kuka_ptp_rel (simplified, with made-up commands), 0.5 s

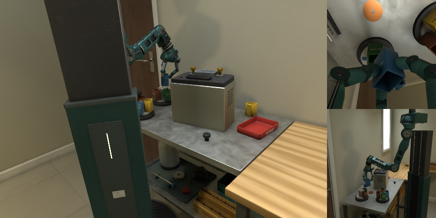R joints 45 12 101 -20 -89 -128, 360 -291 184, 16 15 -98, 14 98 17, 36, tips 0 -13 150, 29 17 152, -29 17 152. Torso joints 842. Base. Camera -878 -137 470, 93 -9 -36, -12 -99 -9

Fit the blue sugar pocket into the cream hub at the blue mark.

PTP_REL {A1 -2.84, A2 11.98, A3 -23.07, A4 8.30, A5 18.29, A6 -15.38}
GRIP(21.5)
SET_middle({middle_x 0.0, middle_y 0.0, middle_z 1.0})
